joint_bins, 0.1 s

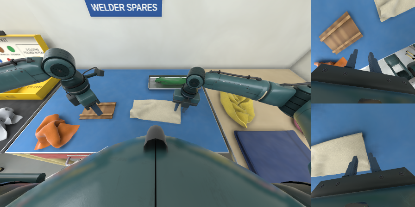R joints 71 41 -85 109 76 -82 76, 420 -127 831, 1 10 -100, -15 -98 -10, 33. L joints 86 66 -85 128 89 -91 17, 355 246 923, 1 -1 -100, -71 -70 0, 32. Torso joints 357. Base. Head 0 52. Camera 105 0 1279, 62 0 -78, 0 -100 0

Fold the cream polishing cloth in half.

128 128 128 128 128 128 128 75 128 128 128 128 128 128 128 75 128 128 128 128 128 128
